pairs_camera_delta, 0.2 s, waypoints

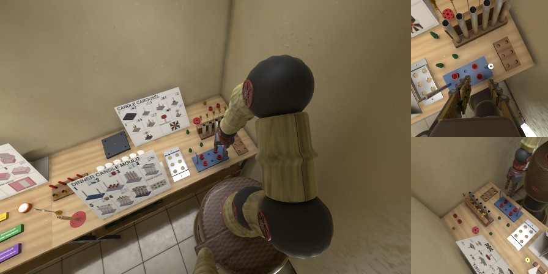R 92 57 959, -1 33 95, 100 -3 2, 46. Base. Camera 1853, 0 -50 -87

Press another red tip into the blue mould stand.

position x=-2 y=-48 z=-40 rotation rx=-1.0 ry=+0.0 rz=+0.0
